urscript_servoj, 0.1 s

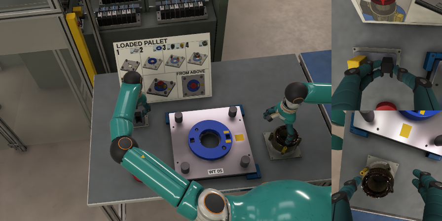R joints 112 60 -63 119 103 -96 66, 411 -98 125, 2 2 -100, 94 34 3, 114, tips 0 -66 146, 12 65 147, -12 65 146. L joints 107 80 -84 68 -80 88 -78, 581 457 69, 0 5 -100, 0 -100 -5, 20, tips 0 19 145, 12 -18 146, -12 -17 146. Torso joints 405. Base. Camera -207 332 1233, 56 0 -83, -9 -99 -6
servoj([1.9514, 1.0510, -1.1013, 2.0813, 1.7951, -1.6715, 1.1538]) # right
rq_move(25) # right
set_thumb([0.000, -0.066, 0.146]) # right
set_index([0.012, 0.065, 0.147]) # right
set_middle([-0.012, 0.065, 0.146]) # right
servoj([1.8728, 1.3936, -1.4625, 1.1923, -1.3952, 1.5285, -1.3638]) # left
rq_move(215) # left
set_thumb([0.000, 0.019, 0.145]) # left
set_index([0.012, -0.018, 0.146]) # left
set_middle([-0.012, -0.017, 0.146]) # left
set_torso([0.405])
set_base([0.000, 0.000, 0.0000])

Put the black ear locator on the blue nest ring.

servoj([1.9219, 1.1367, -1.0715, 2.1506, 1.8143, -1.6783, 1.0668]) # right
set_thumb([0.000, -0.066, 0.145]) # right
set_index([0.012, 0.065, 0.146]) # right
servoj([1.8734, 1.3935, -1.4624, 1.1911, -1.3958, 1.5291, -1.3645]) # left
rq_move(245) # left
set_thumb([0.000, -0.006, 0.132]) # left
set_index([0.012, 0.002, 0.138]) # left
set_middle([-0.012, 0.003, 0.138]) # left
